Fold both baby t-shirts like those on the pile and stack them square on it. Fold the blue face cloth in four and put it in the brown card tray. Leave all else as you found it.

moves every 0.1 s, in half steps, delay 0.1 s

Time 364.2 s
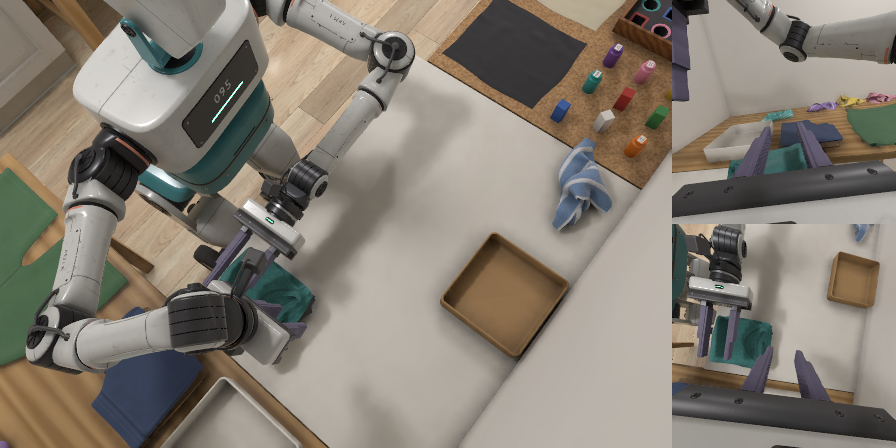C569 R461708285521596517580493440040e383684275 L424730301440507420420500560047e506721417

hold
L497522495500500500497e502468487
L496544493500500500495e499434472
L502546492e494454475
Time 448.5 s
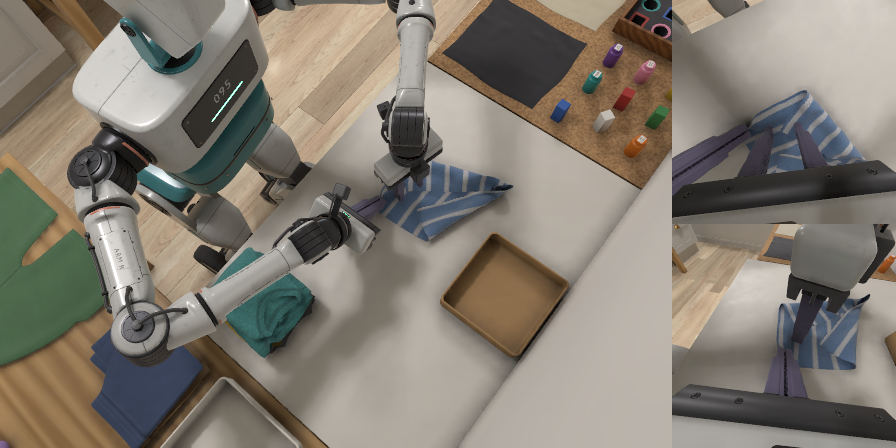C569 R498761356545570555578500437002e406698278 L513762364503600502581496559040e515694437

L502506499
L503504501500502500490
L505504504500500500490
L506504506500500500490
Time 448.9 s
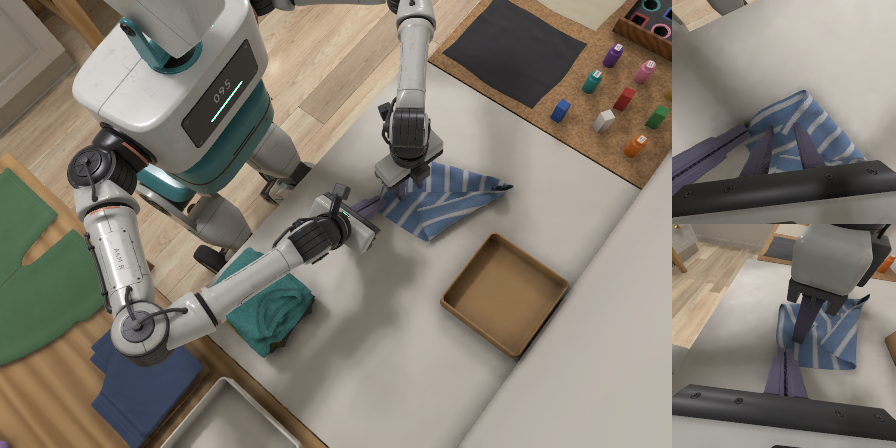C569 R498761356545570555578500437002e406698278 L514763364503600502581497558030e515695437

L509502506500500500490
L511502507500500500490
L509502506500500500493
L509502506502500499492
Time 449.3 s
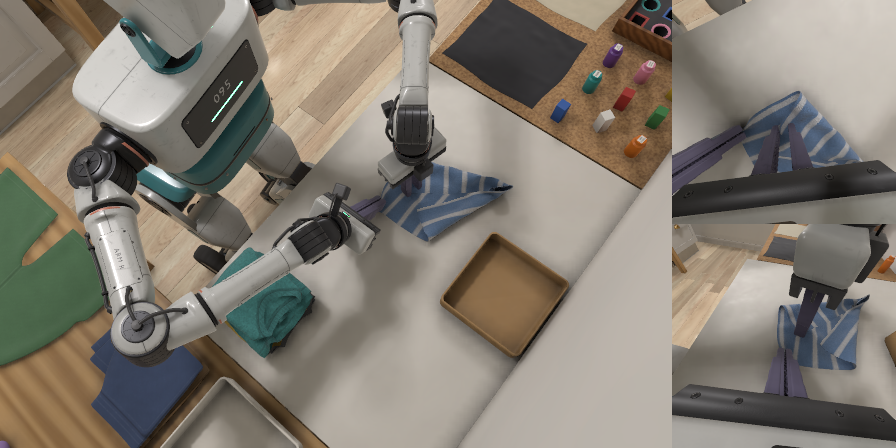C569 R498761356545570555578500437002e406698278 L515763365503600502581497558013e515695439

L508502505
L507502503500500500495
L505502504
L504502502
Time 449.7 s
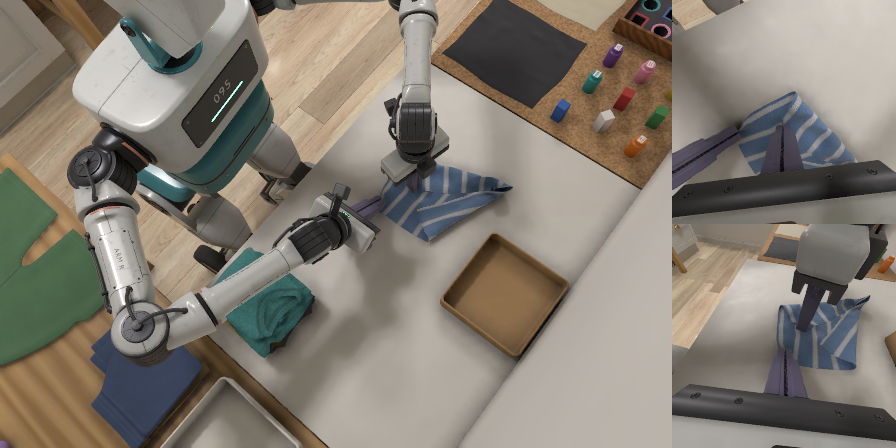C569 R498761356545570555578500437002e406698278 L516763366503600502581496558002e515695439

L504502502
hold
hold
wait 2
R499504498 L500484504497490499500
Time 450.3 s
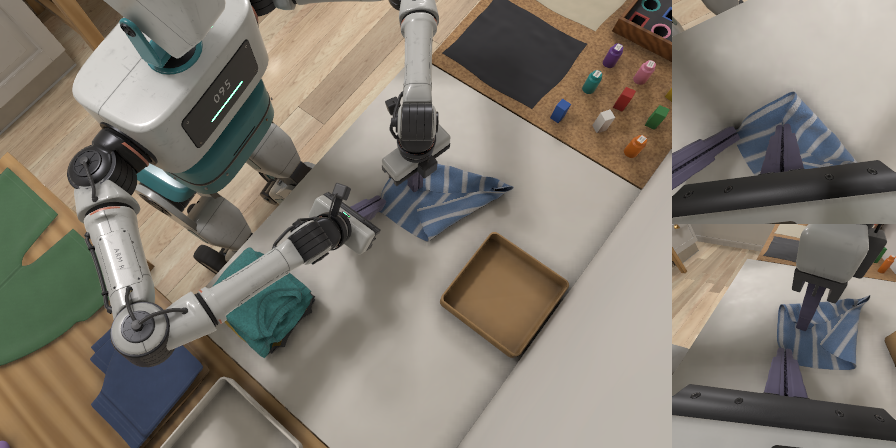C569 R498761356545570555578500437002e406698278 L517763366503600502581497558002e515695440

R499502498 L501464509494480499500
R499498498 L502456511493478497500
L503460512494478499500
R500494500 L506466513494476499500
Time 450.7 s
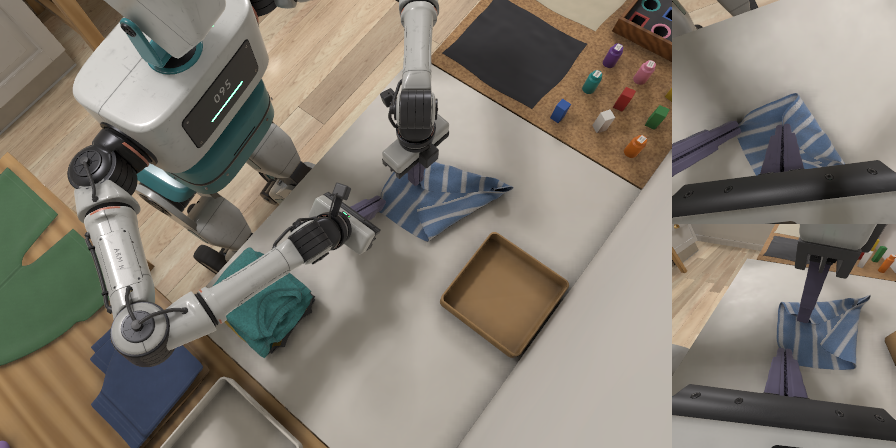C569 R498761356544571555578500437002e406698278 L517757368504600499574498567002e515692444

R500494500 L504470514493476500500
R500494500 L505476516492474503500
R500494500498500501500 L507482519494470506500
R500494500 L509484523495470508500
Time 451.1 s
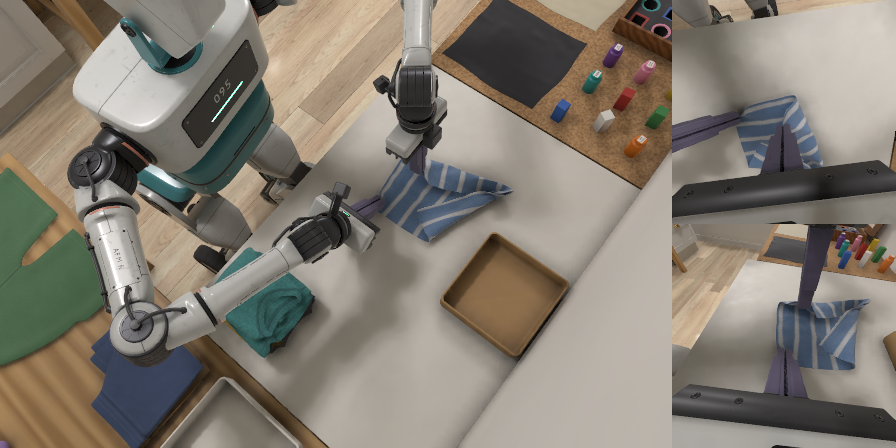C569 R498760356544571555578500437002e406697278 L518751371505600495562501578002e516690450

R501494502498500501500 L510484524494470509500e498492534
R501494502497500502500 L510486524494468509500
R500492500 L510488527494468509500
R500494500498500501500 L511490526493468507500
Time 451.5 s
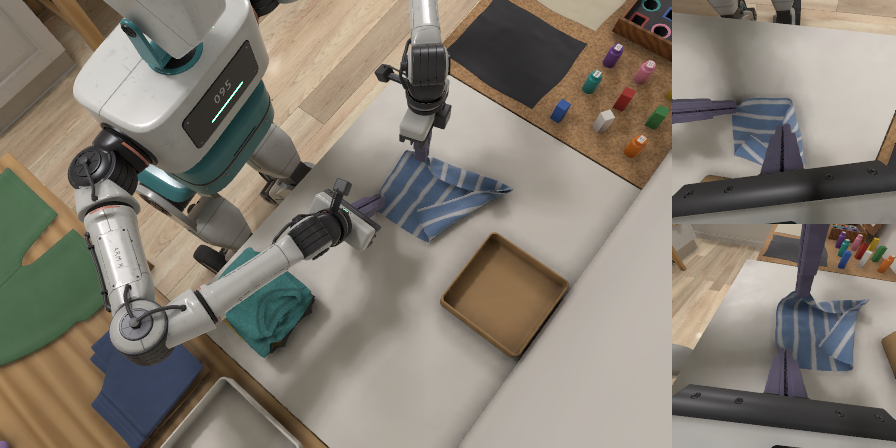C569 R498758356544572554577500437002e407696279 L520747376501600491542508590002e515689457

R500494500498500501500 L513492525493468507500
R500492500497500502500 L512494523494470509500
R500490500 L511498521494470509500
R500490500498500501500 L511500521496472509500
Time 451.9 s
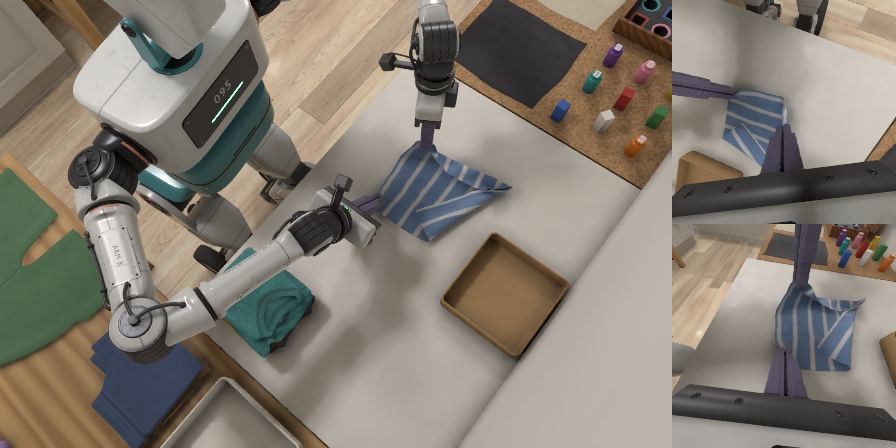C569 R498757356543574552577500437002e408694279 L523745381498599485518515597002e514690466

R500490500498500504500 L512500519498474513500
R500490500 L512500519498474513500
R502488499497500502500 L512500519498474513500
R501486497497500502500 L512500519498474513500
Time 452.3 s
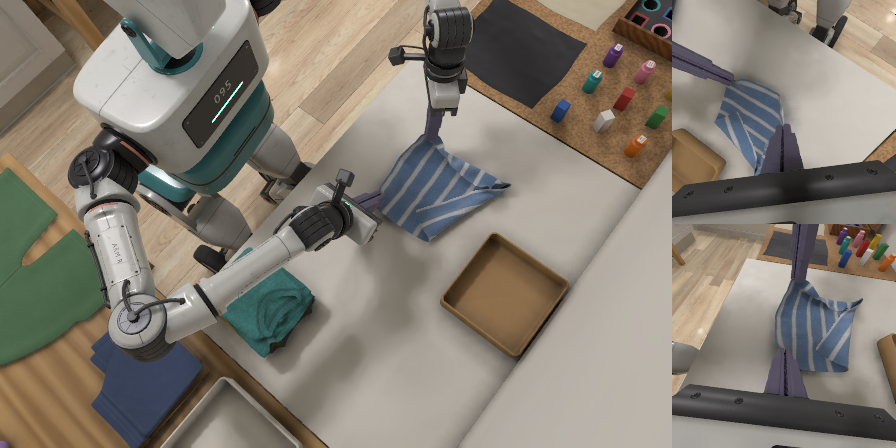C569 R498754356541575551577500437002e408692280 L525745386493598481493518598002e514692471

R501486497497500502500 L511500517498474513500
R501486497497500502500e503482505 L509500515498474513500
R502482496e503482505 L507500512498474513500
R502480496498500504500 L505500509500474514500
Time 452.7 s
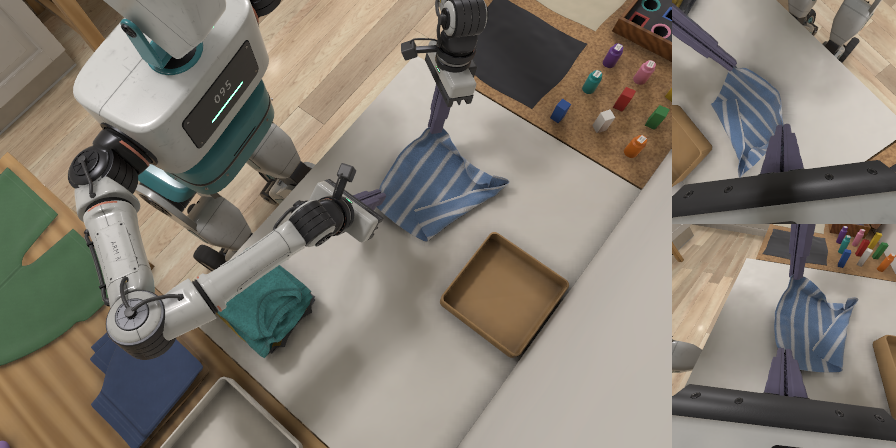C569 R498751356540577549577500437002e409689281 L528744390487597478472518594002e513693475

R502476496 L505500504498474513500
R504472495497500502500 L506492501498474513500
R506466491494500501500 L507482496498474513500
R512456488494500501500 L510468489498474513500
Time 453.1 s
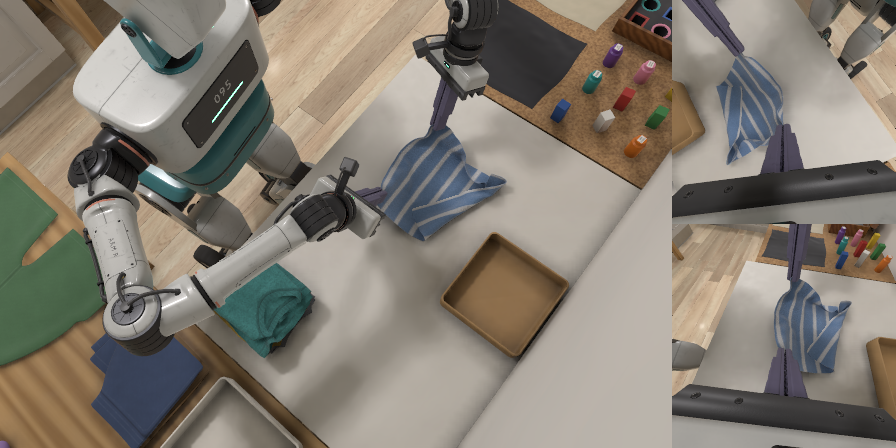C569 R499746355539579547577500436002e410686282 L529744391482595474452515587002e512694477

R514450484494500501500 L513456483498474513500
R517442478494500501500 L516446481500474514500e502474477
R519440477494500501500 L518440480501474513500
R519438477494500501500 L519438477500474512500
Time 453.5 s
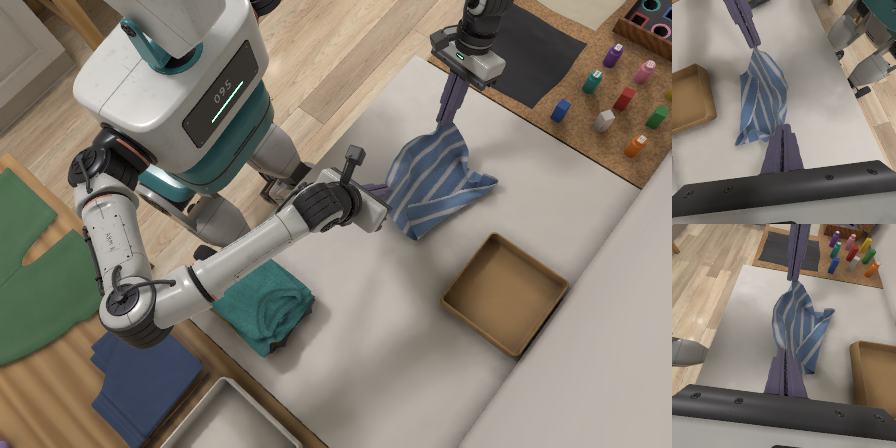C569 R502735351538582543577498436002e411681284 L532735388478592469434509575002e513690473

R517438475494500501500 L519438474499476510500
R518438472493500500500 L519438474496486505500
R516438469492500498500 L518440472495496496500
R518434465491500496500e502466518 L518438468495498491500
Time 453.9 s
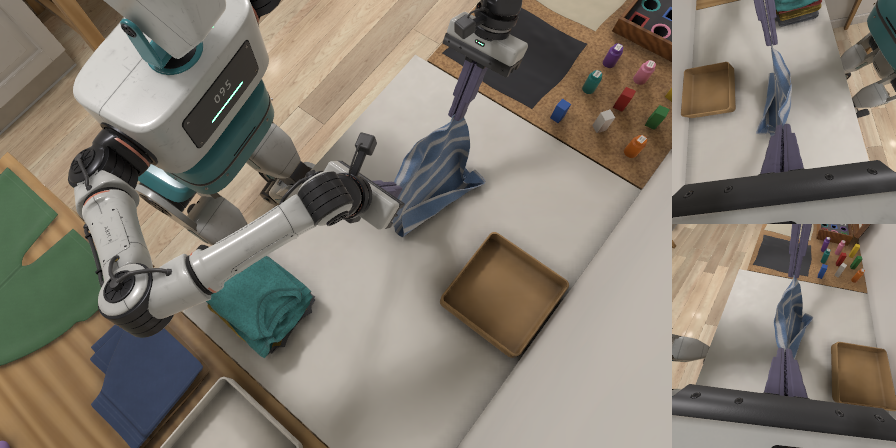C569 R506721345537584539577495437002e413675287 L536721383476590465423504564002e513685466

R519432462490500495500 L518432461493500493500
R517432459490500495500 L519428458493500493500
R517436459491500496500 L517434459495500491500
R509460473 L510460475
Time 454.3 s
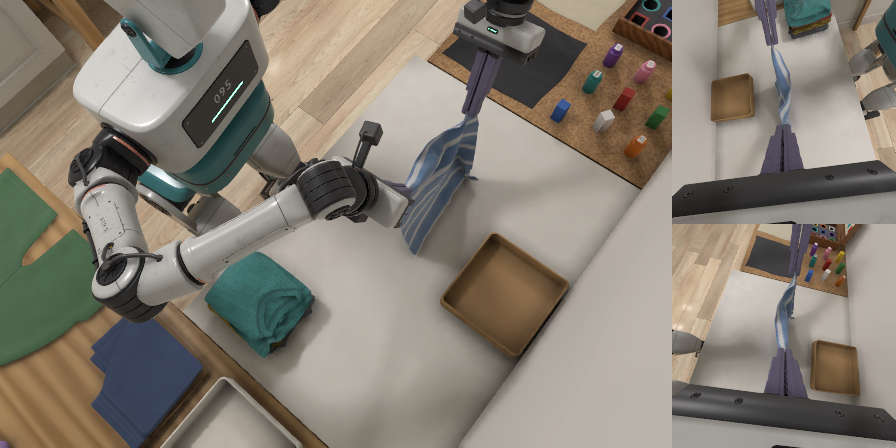C569 R509706337540585533577488437002e414668291 L540706375481590461423511563002e512678456

L505486492
R503498501499502498500
hold
R499500498
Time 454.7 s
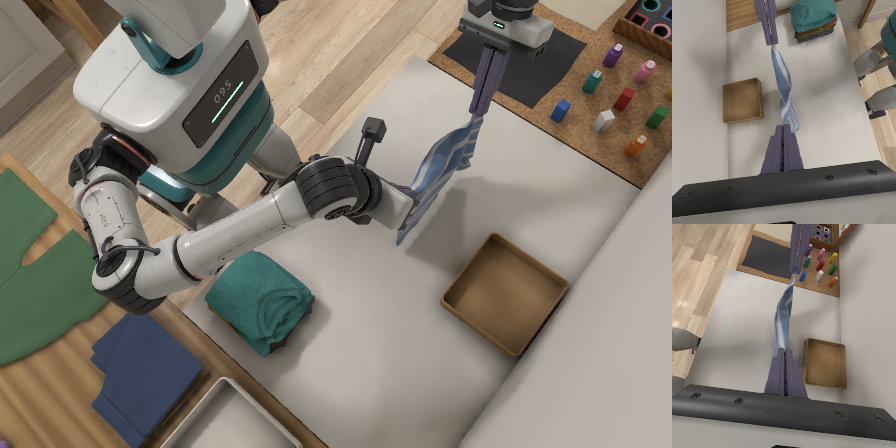C569 R511701334541586531577486437002e415667293 L541701371483590460424514563002e511674451

L500502500
hold
hold
hold
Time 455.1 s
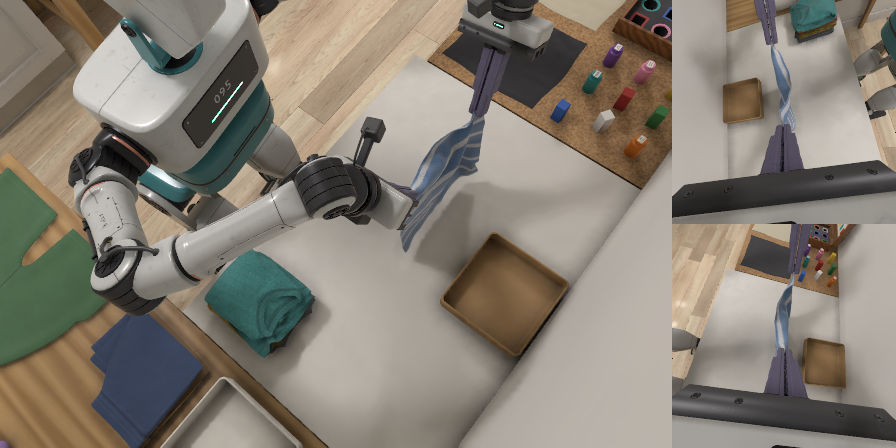C569 R511701334541586531576486437002e414667293 L541701371483590459424514563002e511675451

hold
hold
hold
hold
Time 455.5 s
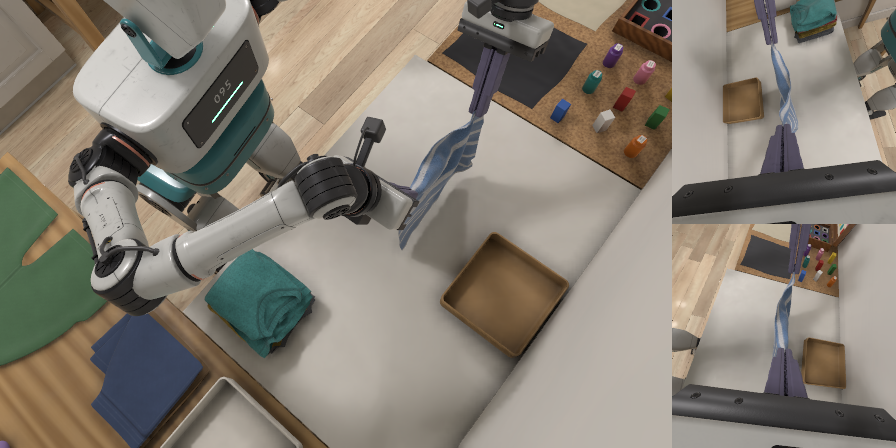C569 R511701334541586531576486437002e414667293 L541701371483590460424514563002e511675451

hold
hold
hold
hold
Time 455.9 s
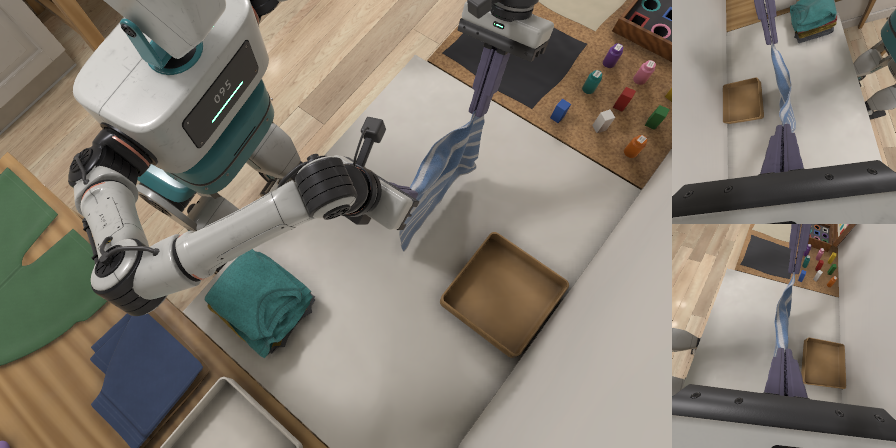C569 R511701334541586531577486437002e414667293 L541701371483590460424514563002e511675451

hold
hold
hold
hold
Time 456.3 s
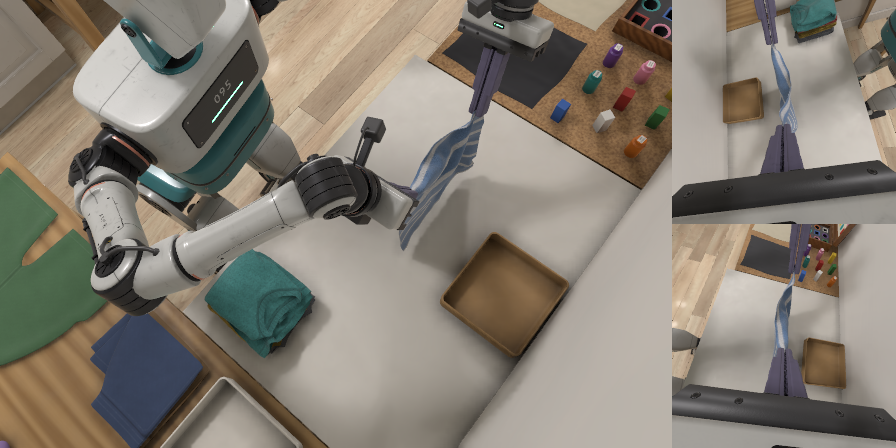C569 R511701334541586531577486437002e414667293 L541701371483590460424514563002e511675451

hold
hold
hold
hold
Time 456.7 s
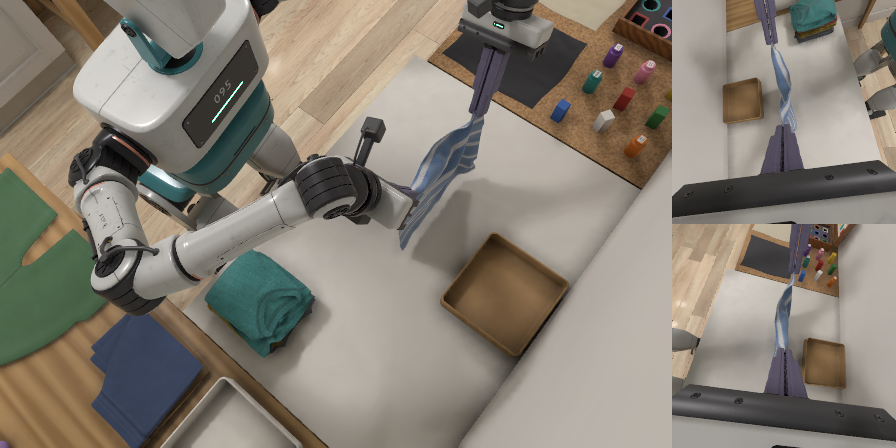C569 R511701334541586531577486437002e414667293 L541701371483590460424514563002e511675451

hold
hold
R502514496 L504514500
R505526492 L508528497
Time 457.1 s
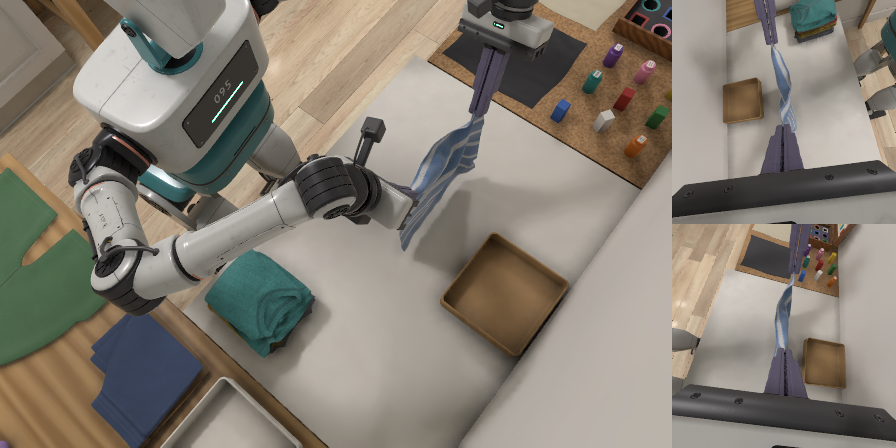C569 R511701334541586531576486437002e414667293 L541701371483590459424514563002e511675451

R505532492 L508534497
R499534498 L503532501
R490534506501500502500 L494532509501498502500
R482532513 L483532515502500503500
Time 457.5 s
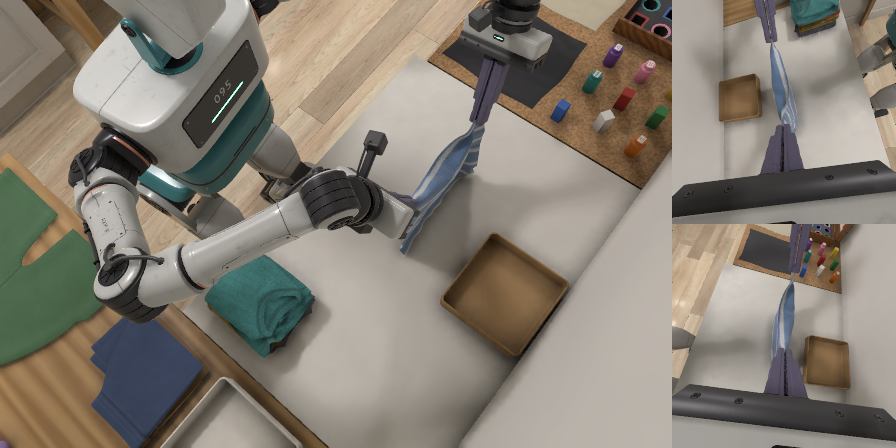C569 R511708333541586531577486437002e414670291 L542709371483590460423514563002e513678453

R475534520502500503500 L475534520502500503500
R470534523505500504500 L470534523503500505500
R470534523505498504500 L471532525e500510538
R473532521503498505500 L473534524503500505500
